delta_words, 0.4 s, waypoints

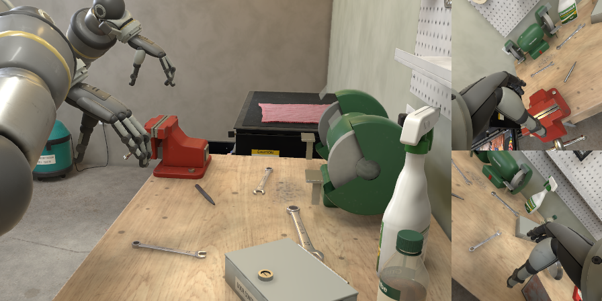R -167 218 650, 0 100 0, 100 0 -1, 81, tips 13 -10 103, 18 89 104, 3 90 105, -11 90 102, -24 88 86. L -177 184 1125, 0 100 0, -100 0 1, 79, tips 13 10 103, 16 -89 104, 3 -73 104, -11 -78 103, -23 -83 88. Camera 419, 0 30 95, 100 -1 0

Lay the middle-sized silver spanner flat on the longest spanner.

L close 18i497500500m502537463r502545455l505550463
